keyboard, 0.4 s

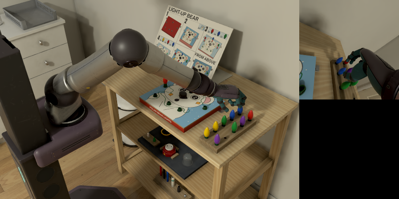R 290 785 975, 34 94 2, 93 -34 14, 35, tips 15 22 125, 24 71 126, 6 71 125, -10 40 66, -22 39 59. Base. Camera 876, -3 60 80, 100 5 0

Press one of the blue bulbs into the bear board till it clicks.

> f21 x15 thumb 0 6 0 index 0 -8 0 middle 0 -6 0
